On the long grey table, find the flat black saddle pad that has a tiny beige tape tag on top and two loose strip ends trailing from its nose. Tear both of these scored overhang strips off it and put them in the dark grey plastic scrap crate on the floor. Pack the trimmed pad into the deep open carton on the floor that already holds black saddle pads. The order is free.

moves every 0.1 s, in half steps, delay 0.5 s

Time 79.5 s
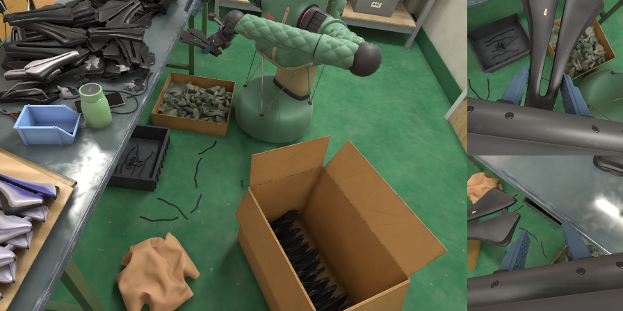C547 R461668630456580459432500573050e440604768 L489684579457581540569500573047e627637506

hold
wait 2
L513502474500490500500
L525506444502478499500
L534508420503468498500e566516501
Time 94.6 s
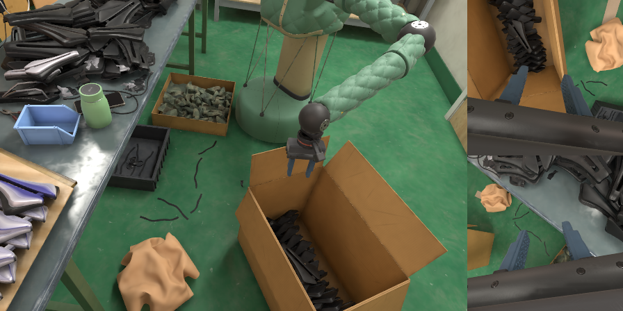C547 R461618629456580459432500573050e440555768 L567701419500599490400501506050e660616506

hold
L496496505500502500490
L475502517498510501500
L451510535498522501500
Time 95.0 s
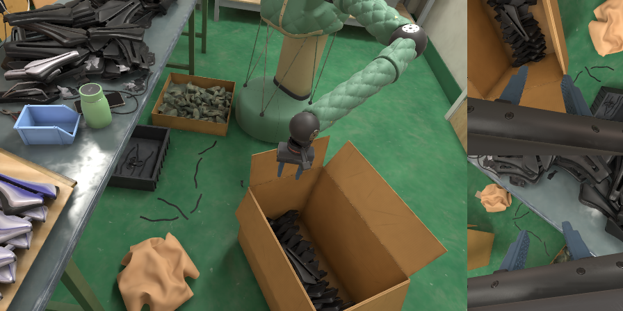C547 R461618629456580459432500573050e440555768 L563706422500600496401500512050e656618505

L430516550497530502500e460504491
L419520556495534503500e452502489
L413522562495538503500e447504489
L412522563497540502500e443510489
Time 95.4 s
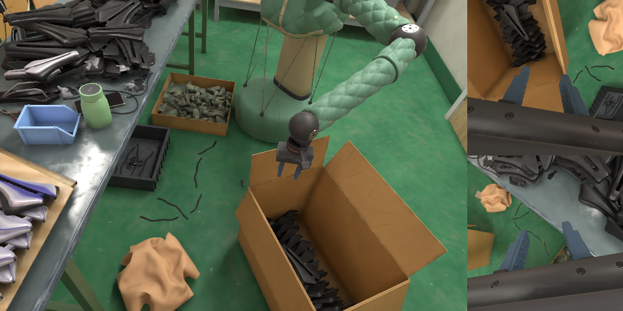C547 R461618629456580459432500574050e440555768 L561706424499600496401500515040e656618505

L414522559497538502500e441512490
L414522559497536502500e439512491
L416526563498538504500e438512492
L422530561496538505500e440514493
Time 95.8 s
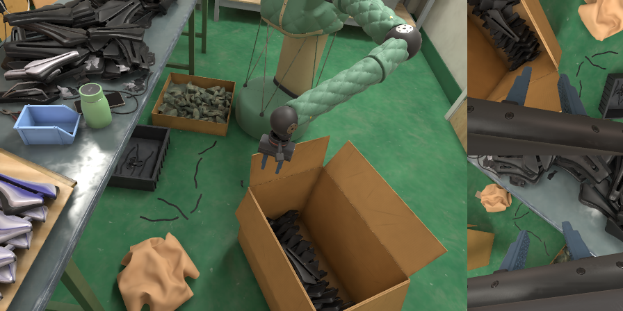C547 R461618629456580459432500573050e439554768 L544711435497600494408499539040e649618503

L431534561496538505500
L440540560498538504500
L449550560499538505500
L458556559498536508500e464532498
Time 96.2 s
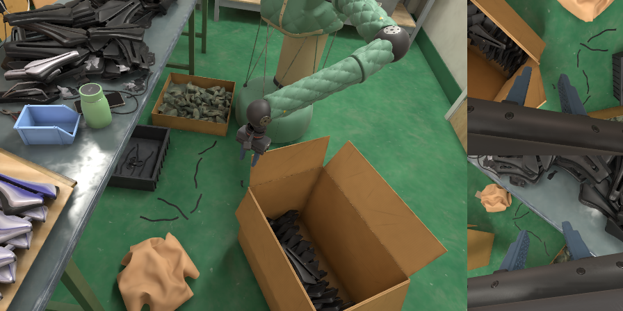C547 R461618629456580459432500573050e439554768 L526718448493600493422499563040e639620502

Re497504490 L468562560498536508500e469530499
L476566558498538508500e472536500
L486574559501538509500e475542501
L495586559501536509500e480550502
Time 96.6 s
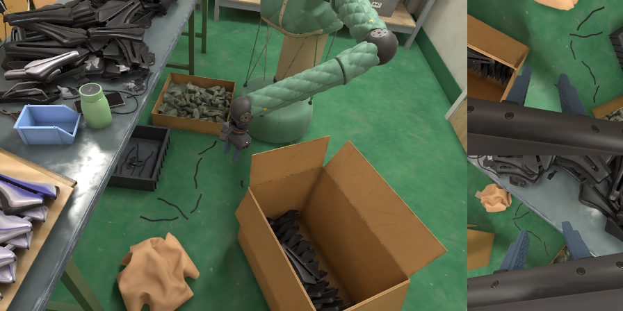C547 R461618629456580459432500574050e440554768 L513727461488599494443498582040e631624501

L501588557501536509500e489552504
L504592558501538509500e487554505
L505590557502536511500e482554506
L506590559502536511500
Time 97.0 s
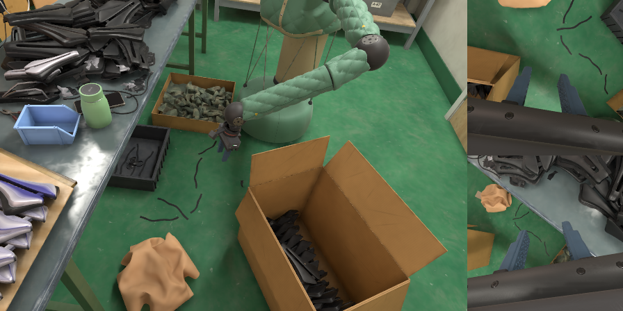C547 R461618629456580459432500574050e440554768 L507743473481598497468496595040e628630501

L508590558501536509500
L506590559501538509500
L505590557500538512500e478564513
L505590557500536512500
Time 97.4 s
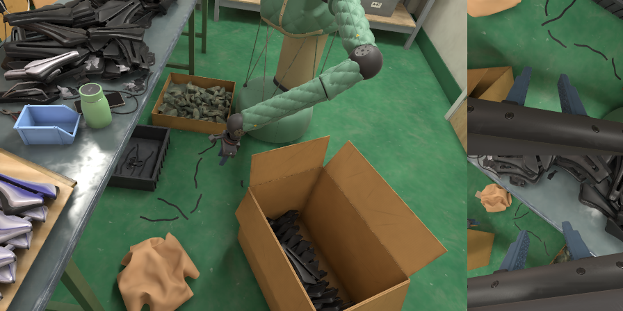C547 R461618629456580459432500573050e440554768 L508763485475597504496494600040e626640502

L507590556501536509500
L507590560501536509500
L510588557501536509500e479574524
L513590557501538509500e479578528
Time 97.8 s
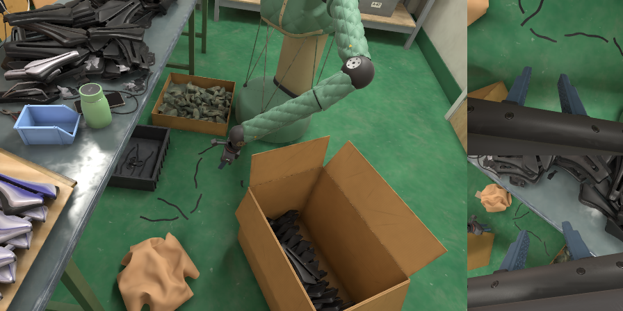C547 R461618629456580459432500573050e440554768 L509783497470595513524494597040e624652504

L518584554501536509500e486580531
L529586555503536510500e492582535
L535584552505536509500
L543582549504538507500
